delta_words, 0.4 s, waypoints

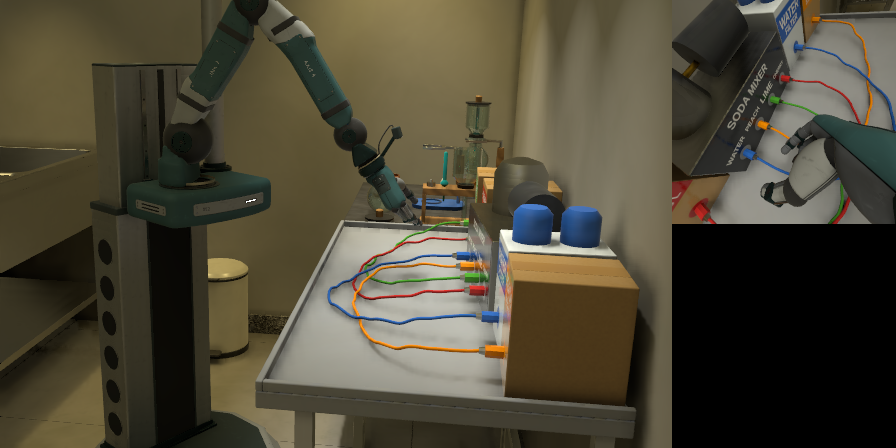R 193 378 1669, 65 56 52, 10 62 -78, 32, tips 15 14 124, 15 80 125, 6 44 74. Base. Camera 540, 0 24 97, 100 -2 0

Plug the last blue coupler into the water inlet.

R left 37 up 39 away 17 tipnear 5 ccw 7 tipright 4t500500500i500500500m500500499 B500500500
